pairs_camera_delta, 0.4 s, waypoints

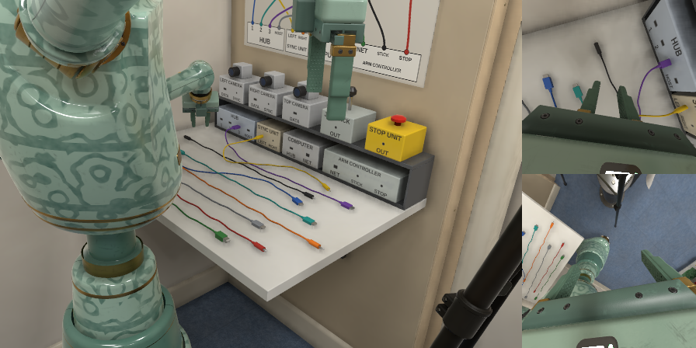R 79 -99 589, -4 90 42, 10 43 -90, 110. L -197 -168 1535, -11 57 82, 98 -5 17, 32. Base. Camera 611, 4 -90 -43

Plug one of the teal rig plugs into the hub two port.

R: position x=+0 y=+0 z=+0 | L: position x=-36 y=+33 z=-25 rotation rx=+0.6 ry=-20.0 rz=-9.1 | base forward=+0 left=+0 turn_left=+0.0
